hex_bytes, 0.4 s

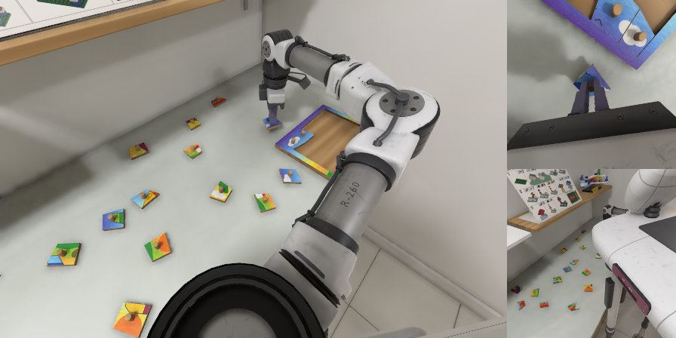R 62 459 591, 0 100 0, 5 0 -100, 11. Base. Camera 507, 0 77 63, 100 0 0

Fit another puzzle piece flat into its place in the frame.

85080D7937E97FC5CCFFF800800800
